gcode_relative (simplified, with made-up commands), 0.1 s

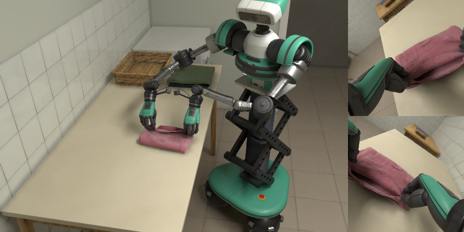R 596 -225 37, -3 14 -99, 84 54 5, 0, tips 16 38 125, 22 53 126, 1 51 126, -13 48 122, -28 49 109. L 497 -69 37, -1 -15 -99, -81 -57 10, 2, tips 14 -35 125, 22 -52 126, 2 -53 126, -13 -47 122, -28 -49 109. Base. Camera 1499 1058 1046, -54 -66 -52, -76 65 -4

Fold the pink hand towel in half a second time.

T1 G91 G1 X0.4 Y1.0 Z3.3
T2 G91 G1 X1.2 Y-0.2 Z2.8 A0.8 B-0.8 C0.0 S0.0
